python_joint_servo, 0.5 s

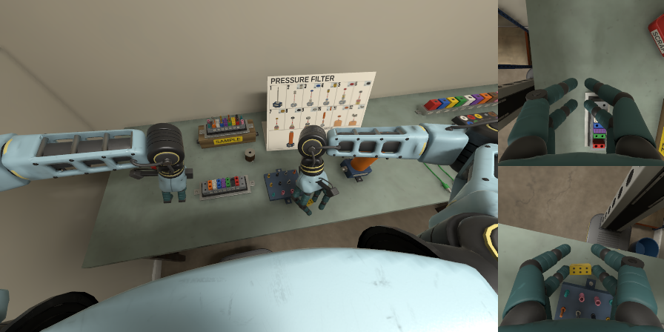R joints 78 65 -103 127 -86 92 141, 251 -241 102, -47 -10 -88, -20 98 0, 28, tips 19 -22 131, 19 22 131, -19 25 132, -19 -24 131. L joints 93 43 -106 125 -98 92 82, 359 165 141, 1 25 -97, 100 -3 0, 9, tips 19 12 131, 19 -12 131, -19 -13 131, -19 12 131. Torso joints 791. Base. Head -11 58. Camera 120 -14 617, 52 -10 -85, -19 -98 0
right.servo_j([1.366, 1.132, -1.793, 2.221, -1.499, 1.613, 2.463])
right.gripper.move(0.028)
right.move_thumb(0.019, -0.022, 0.131)
right.move_index(0.019, 0.022, 0.131)
right.move_middle(-0.019, 0.025, 0.132)
right.move_ring(-0.019, -0.024, 0.131)
left.servo_j([1.624, 0.745, -1.845, 2.184, -1.718, 1.601, 1.425])
left.gripper.move(0.009)
left.move_thumb(0.019, 0.012, 0.131)
left.move_index(0.019, -0.012, 0.131)
left.move_middle(-0.019, -0.013, 0.131)
left.move_ring(-0.019, 0.012, 0.131)
torso.move(0.791)
base.move(0.000, 0.000, 0.000)
head.move(-0.190, 1.016)

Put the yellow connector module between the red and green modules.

right.servo_j([1.449, 0.758, -1.841, 2.200, -1.640, 1.799, 2.025])
right.move_middle(-0.019, 0.016, 0.130)
right.move_ring(-0.019, -0.016, 0.129)
left.servo_j([1.624, 0.746, -1.846, 2.187, -1.719, 1.601, 1.426])
left.gripper.move(0.008)
left.move_index(0.019, -0.013, 0.131)
left.move_middle(-0.019, -0.013, 0.132)
left.move_ring(-0.019, 0.013, 0.131)
